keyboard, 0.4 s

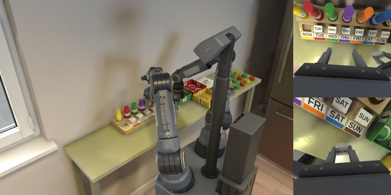R 174 995 1481, 1 100 0, 30 0 95, 35. L 12 911 1391, -10 99 13, 77 0 63, 64. Camera 1053, -1 53 85, 100 2 0

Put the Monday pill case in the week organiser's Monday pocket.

R> a80 r16 s36 e9 x4 L> a11 r25 s85 z26
